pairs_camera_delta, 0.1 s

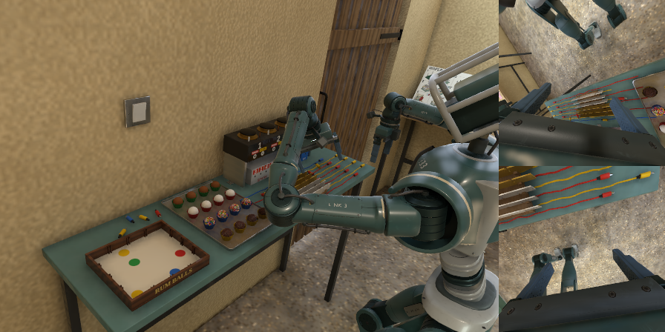R 499 -42 1423, -9 89 45, 67 -29 69, 110. L 220 -12 1155, 36 72 60, -93 33 16, 110. Base. Camera 731, 10 -89 -45

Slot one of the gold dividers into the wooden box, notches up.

R: position x=+0 y=+0 z=+0 rotation rx=-0.1 ry=+0.0 rz=+0.0 | L: position x=+42 y=+1 z=+33 rotation rx=-0.8 ry=+7.6 rz=+11.9
